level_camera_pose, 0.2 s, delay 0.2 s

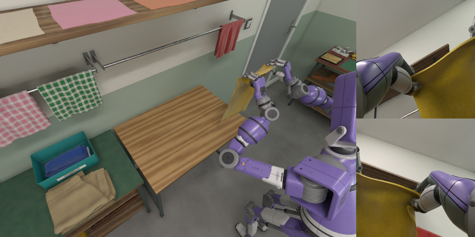R 507 522 849, -83 7 55, -4 -100 7, 0, tips 17 47 121, 23 57 126, 3 53 123, -12 50 122. L 362 521 750, -50 8 86, 4 100 -7, 0, tips 15 -41 124, 22 -51 126, 4 -48 125, -13 -47 122. Base. Camera 1052, 2 75 66, 100 -2 0
R627631462417507555496400507000t500500500i500500500m500500500r500500500 L591630437450508586504600493000t500500500i500500500m500500500r500500500 B500500500

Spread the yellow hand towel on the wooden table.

R626631462417508555495400507000t503527484i496478489m501492496 L590630437450508586504600493000t505463479i496525487m501512493 B502520484
